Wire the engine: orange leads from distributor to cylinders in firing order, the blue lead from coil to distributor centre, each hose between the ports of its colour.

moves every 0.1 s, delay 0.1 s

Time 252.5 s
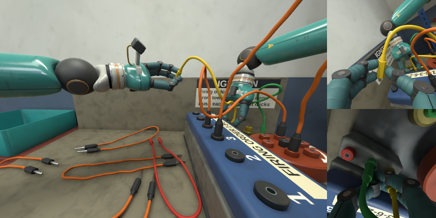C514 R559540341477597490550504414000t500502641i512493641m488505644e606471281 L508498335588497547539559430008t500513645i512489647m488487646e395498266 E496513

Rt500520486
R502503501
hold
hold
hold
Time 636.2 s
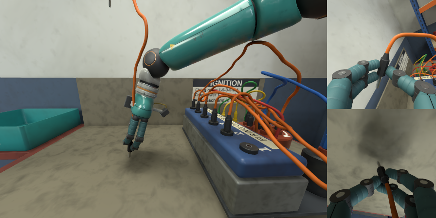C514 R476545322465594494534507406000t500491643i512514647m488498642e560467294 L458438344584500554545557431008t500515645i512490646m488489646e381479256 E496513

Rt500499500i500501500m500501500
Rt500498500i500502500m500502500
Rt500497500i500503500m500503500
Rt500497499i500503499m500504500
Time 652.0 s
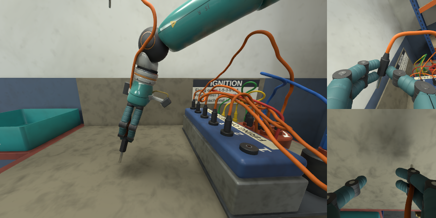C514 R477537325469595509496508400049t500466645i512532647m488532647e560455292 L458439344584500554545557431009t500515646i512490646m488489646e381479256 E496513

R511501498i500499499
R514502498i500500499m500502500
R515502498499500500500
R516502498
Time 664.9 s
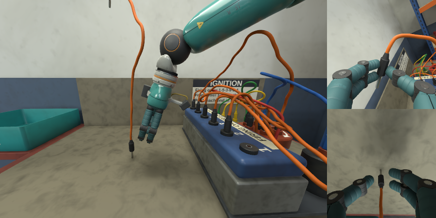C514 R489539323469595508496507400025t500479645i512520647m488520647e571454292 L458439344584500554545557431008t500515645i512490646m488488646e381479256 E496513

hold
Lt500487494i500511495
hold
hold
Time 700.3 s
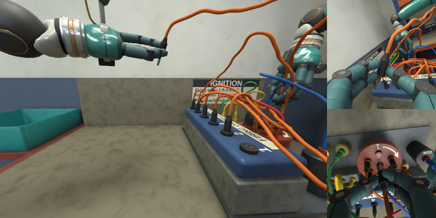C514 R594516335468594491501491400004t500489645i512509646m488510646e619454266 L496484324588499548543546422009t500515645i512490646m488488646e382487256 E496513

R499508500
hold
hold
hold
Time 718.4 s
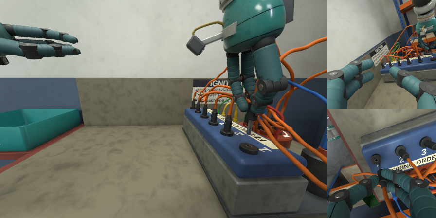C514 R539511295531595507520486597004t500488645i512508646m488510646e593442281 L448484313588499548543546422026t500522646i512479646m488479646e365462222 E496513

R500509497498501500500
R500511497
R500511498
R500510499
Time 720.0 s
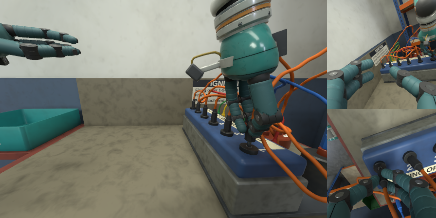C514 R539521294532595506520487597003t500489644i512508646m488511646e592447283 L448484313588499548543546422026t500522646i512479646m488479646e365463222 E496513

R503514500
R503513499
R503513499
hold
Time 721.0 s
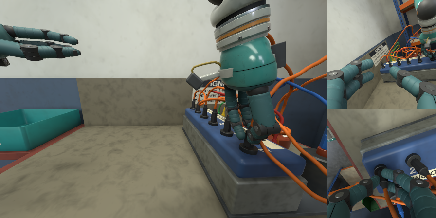C514 R539524294531595507520486597002t500490643i512508646m488511646e593449284 L448485314588499548543546422026t500522646i512479646m488479646e365463223 E496513

R503501500
R503498500
R503498500
hold
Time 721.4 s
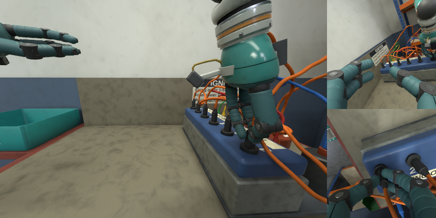C514 R539524293531595506520488597003t500490644i512508646m488511646e593449284 L448484313588499548543546422026t500522646i512479646m488479646e365462222 E496513

hold
hold
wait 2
L501502500
hold
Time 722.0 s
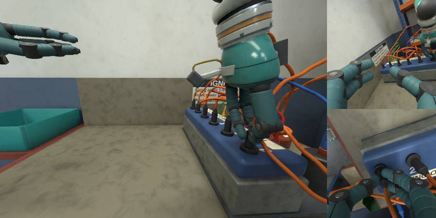C514 R539524293531595506520488597003t500490644i512508646m488511646e593449284 L448484313588499548543546422026t500522646i512479646m488479646e365462222 E496513

hold
hold
R503498500
hold
R503497500
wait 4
L501500499
hold
hold
hold
R501500500500500500500
hold
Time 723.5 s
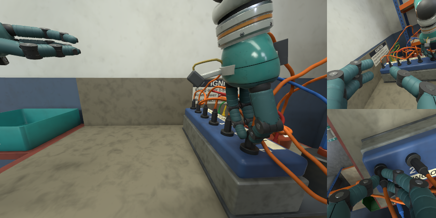C514 R539524293531595506520488597003t500489644i512508646m488511646e593449283 L448484313588499548543546422026t500522646i512479646m488479646e365462222 E496513

hold
hold
R500500500500500500500
hold
hold
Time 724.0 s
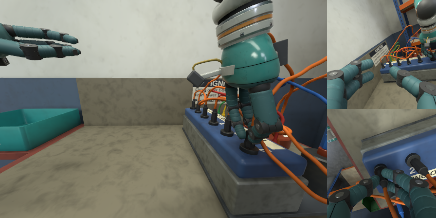C514 R539524293530595506520488597003t500490644i512508646m488511646e593449283 L448484313588499548543546422026t500522646i512479646m488479646e365463222 E496513

hold
Rt500520489i500483491m500482491
Rt500506496i500497497m500496497
Rt500479502i500523501m500520501
Rt500463502i500537501m500530501
Rt500460502i500538501m500535501
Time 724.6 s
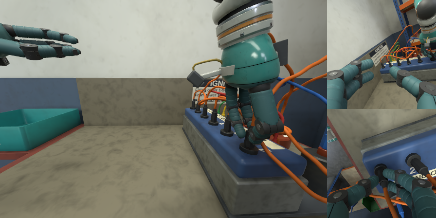C514 R539524293530595506520488597017t500482644i512516646m488517646e593449284 L448484313588499548543546422026t500522646i512479646m488479646e365463222 E496513

Rt500475500i500526499m500534498
Rt500490499i500512499m500527496
Ri500504499m500519496
hold
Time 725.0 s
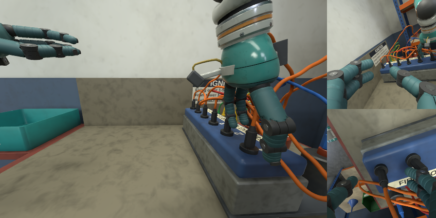C514 R539524293530595506520488597083t500450646i512547647m488554645e593449284 L448484313588499548543546422026t500522646i512479646m488479646e365462222 E496513

Rt500501500m500505499
Rm500500501
Ri500502500m500497501
R500498500m500494501
R499491501500501499500m500493501
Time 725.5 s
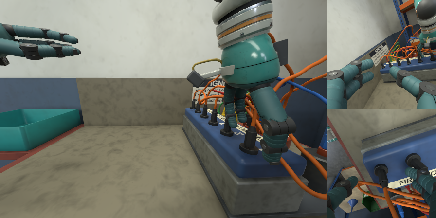C514 R539524293530595506520488597085t500451645i512547647m488559645e593449284 L448484313588499548543546422026t500522646i512479646m488479646e365462222 E496513

R498483501m500492501
R492477502m500493501
R487473504m500494501
R480470506500499500500
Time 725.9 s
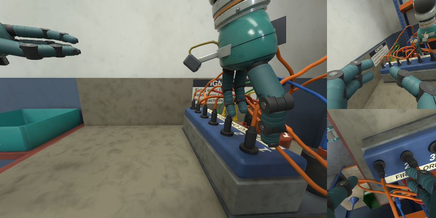C514 R537516294531595506520487597081t500451645i512548647m488550646e592446283 L448484313588499548543546422026t500522646i512479646m488479646e365463222 E496513

R476467508500498501500i500499500m500499501
R474464511501497503500e481482499
R473462513502496505500
R472461516502494506500
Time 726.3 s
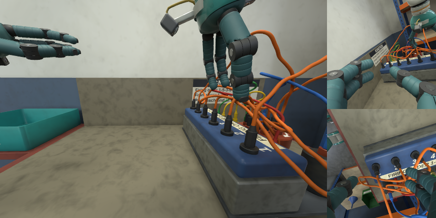C514 R527501298528596507518487598080t500451645i512548647m488548647e585440283 L448484313588499548543546422026t500522646i512479646m488479646e365462222 E496513

R471459518503493507500 L500499500
R470458519504493508500
R469457520505492508500
R469457521505491508500e480486496
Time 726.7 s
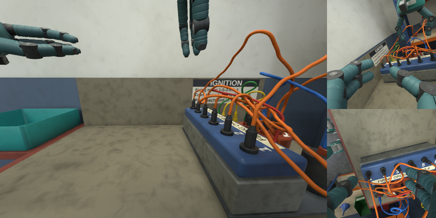C514 R514483306516598514509484598080t500451645i512548647m488548647e578434282 L448484313588499548543546422026t500522646i512479646m488479646e365462222 E496513

R470458520505491508500e480486495
R474462518505493507500e482489496
R479471515504494506500e485492497
R485480510503496504500
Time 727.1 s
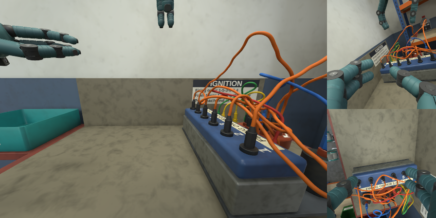C514 R501467314504598522500478598080t500451645i512548647m488548647e569428281 L448485313588499548543546422026t500522646i512479646m488479646e365462222 E496513

R491485505502497503500
R496495503
hold
hold
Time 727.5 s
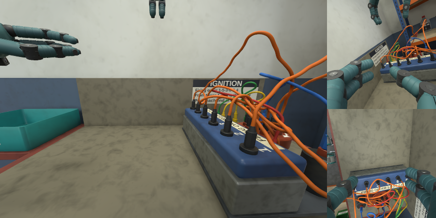C514 R498462317499597524497476597080t500451645i512548647m488548647e565427280 L448484313588499548543546422026t500522646i512479646m488479646e365463222 E496513

hold
hold
hold
hold
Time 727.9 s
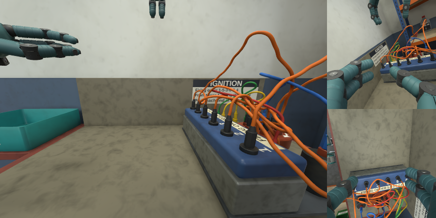C514 R498462317500597524497476597080t500451645i512548647m488548647e565427280 L448484313588499548543546422026t500522646i512479646m488479646e365463222 E496513

hold
hold
hold
hold
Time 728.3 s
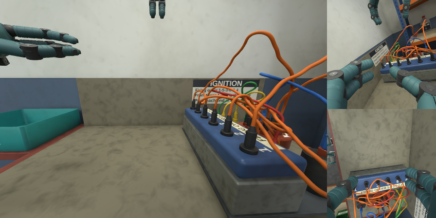C514 R498462317500597524497476597080t500451645i512548647m488548647e565427280 L448484313588499548543546422026t500522646i512479646m488479646e365463222 E496513

done
